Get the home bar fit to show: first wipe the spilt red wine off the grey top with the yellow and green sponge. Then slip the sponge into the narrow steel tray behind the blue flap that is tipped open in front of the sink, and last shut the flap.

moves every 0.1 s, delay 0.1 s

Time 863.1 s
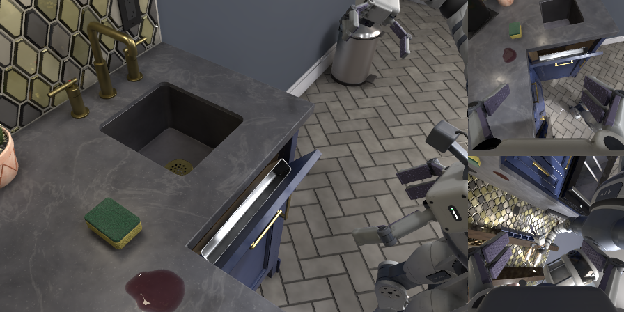C545 R572611442486527405594535496120e642619509 L548610335450577539569508572120e590613267

hold
L493503502
L483507505501499501500
L470512508502499501500e487507502
L460515511503499502500e484508503
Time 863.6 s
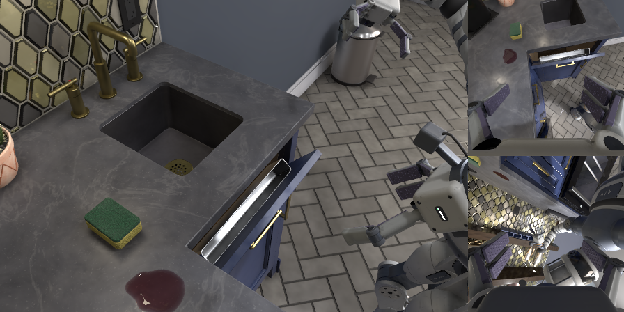C545 R572611442486527405594535496120e642619509 L541612336449577539568508572120e588614267

L452518513504498502500e483507504
L448520515504498503500e485503505
L446521515504498503500e485501506
L446521515504498504500e484500508
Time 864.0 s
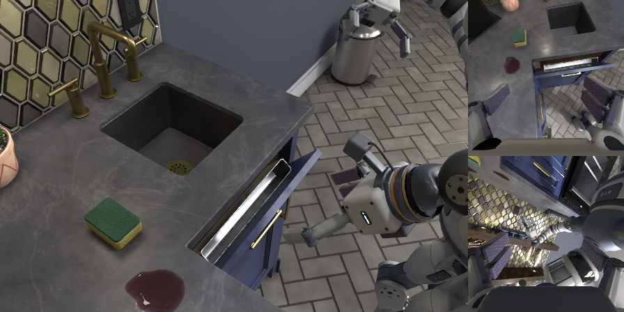C545 R572611442486527405594535496120e643619509 L521620342447574542567506574120e581614270

L446520515504498504500e482498510
L446520515504498504500e481498511
L446520514505498504500e480497513
L446522514505497503500
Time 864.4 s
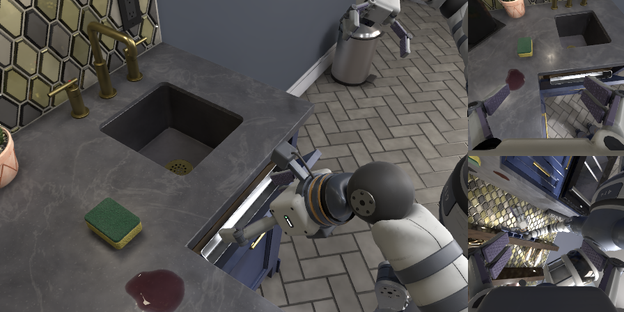C545 R572611442486527405594535496120e642619509 L500628348444570544565505576120e573613275

L446521515505497504500
L445520515504498504500
L446520515504498504500
L446520514504498504500
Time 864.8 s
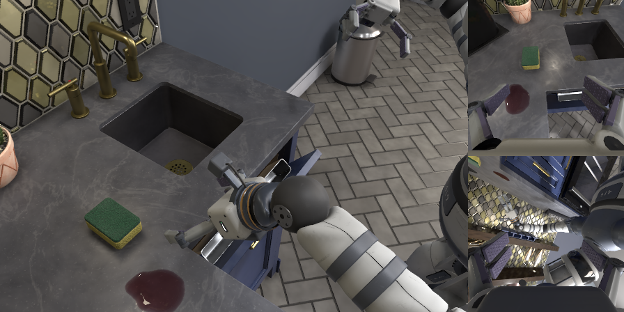C545 R572611442486527405594535496120e642619509 L478637353440566546563502578120e563610284

L446520514504497504500
L447520514504497504500
L452518513504498504500
L459515511503498503500
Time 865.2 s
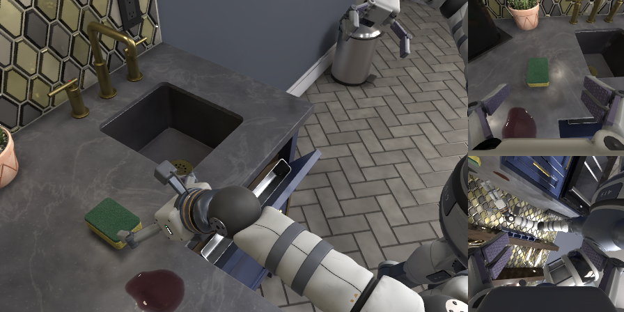C545 R572611442486527405594535496120e642619509 L458645359437562547560501580120e551613296

L469510508503498503500
L478507506
L488504503
L494501501
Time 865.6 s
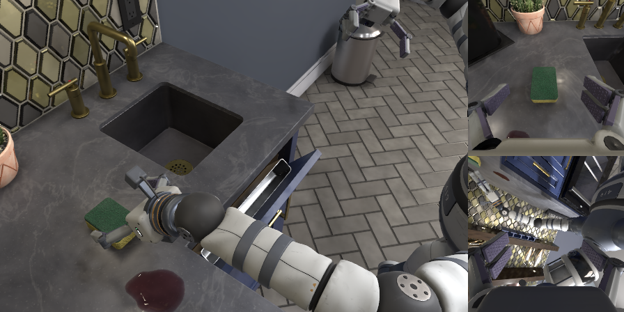C545 R572611442486527405594535496120e642619509 L448648361435559548559500580120e546617304

hold
hold
hold
L496505503500500500496
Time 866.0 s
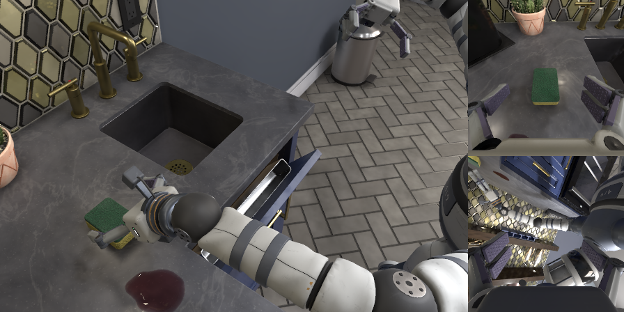C545 R572611442486527405594535496120e642619509 L448648361435559548559500581120e546617304

L492512506500500500488
L486519510
L483522511500499500483
L484522512
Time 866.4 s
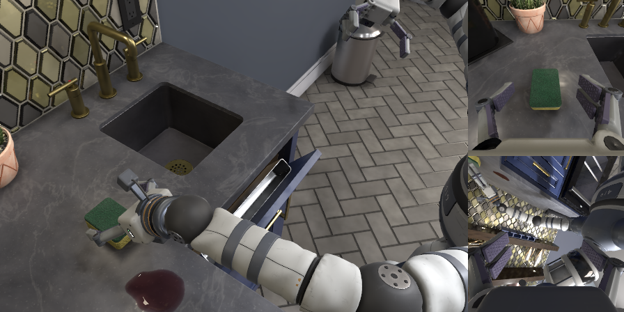C545 R572611442486527405594535496120e642619509 L443655365435559548559500581102e542621310

L486519510500500501460
L489514507500500501460
L492510505500500500460
L496505503500500500469
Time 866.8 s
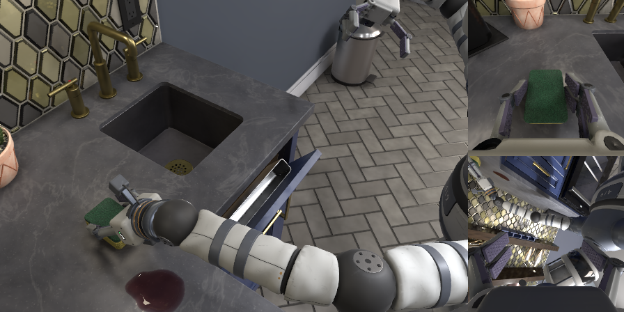C545 R572611442486527405594535496120e642619509 L438660368435559548559500581062e539626317

hold
hold
hold
hold
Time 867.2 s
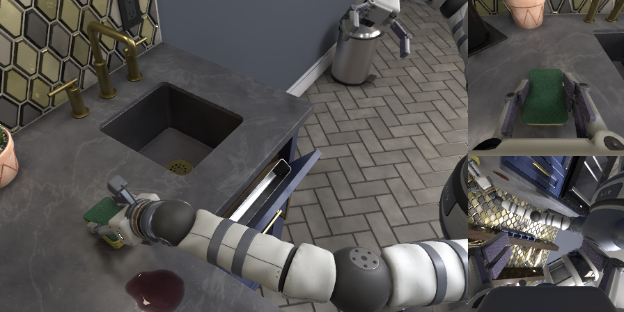C545 R572611442486527405594535496120e642619509 L438661368435559548559500581042e539627318

hold
hold
hold
hold
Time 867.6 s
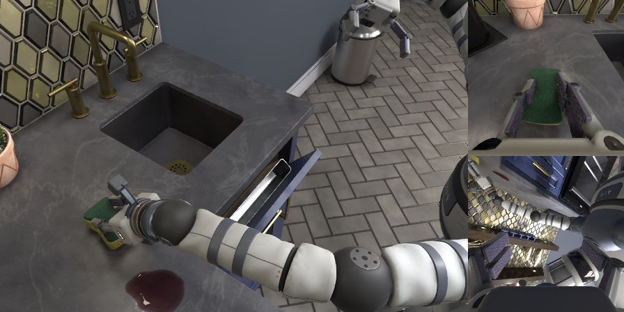C545 R572611442486527405594535496120e642619509 L438661368435559548559500581039e539627318

L503493497
L508485493500499500500e505484486
L517480485500496500500
L527482479500492500500
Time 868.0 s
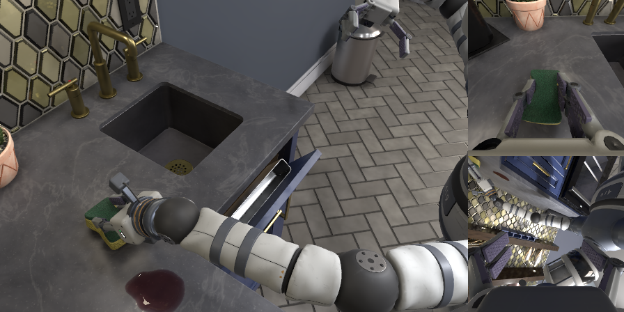C545 R572611442486527405594535496120e642619509 L441656366434559546557500582039e542621312

L535492473500488500500e524474456
L539502471500486499500e526484456
L535510474500488499500e522500461
L528513479500491500500e517509469
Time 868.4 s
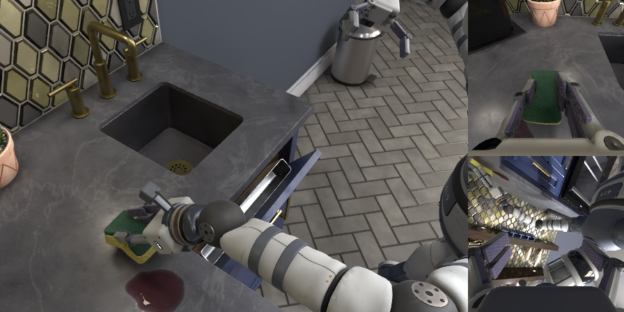C545 R572611442486527405594535496120e642619509 L456655355427558534543500590039e552614295

L520516485e511513478
L513514491e507510486
L506512495500500499500e503505494
hold
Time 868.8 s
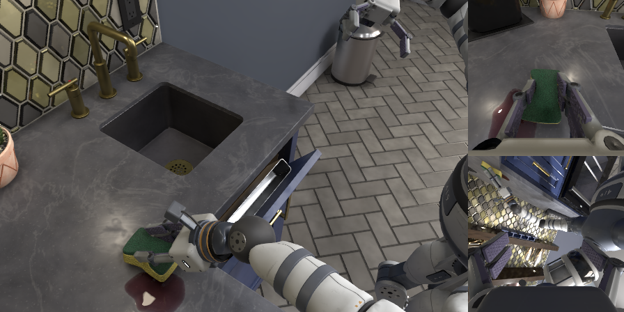C545 R572611442486527405594535496120e642619509 L462661351425558532539500592039e555618288

hold
L500503499
hold
R500500500501499503500 L498502495
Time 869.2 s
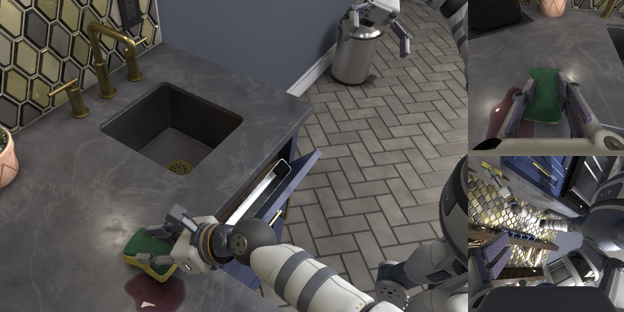C545 R572611442486527405594535496120e642619509 L462661351425558532539500592039e555618288

R500500500502497509500 L495502488
R500500499502495516500 L492502479
R499500499503494523500 L488502471
R499499499504493527500 L485502466
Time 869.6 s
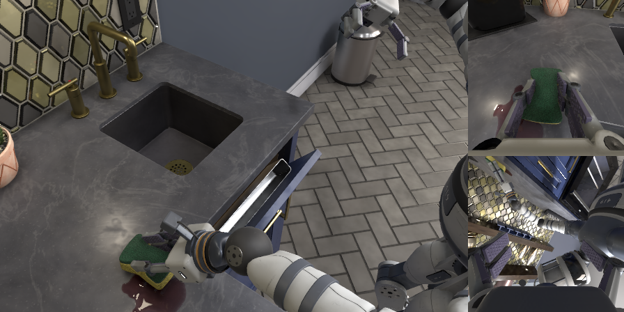C545 R572611442486526405585553502120e642619509 L459661344425558532539500592039e556619287

R500500500505492529500 L483502462
R500500500505491531500 L485502461
R499500500505491531500 L491502459
R499500500505492531500 L504502464
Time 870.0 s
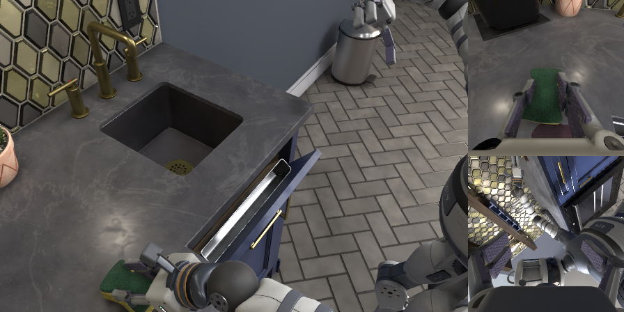C545 R572611442486526405555582515120e642620510 L454661330425558532539499592039e559622283

R500500500505492531500 L520502472
R500500499505491531500 L529502489
R500500499505491530500 L530502508
R500500500505491531500 L525502525
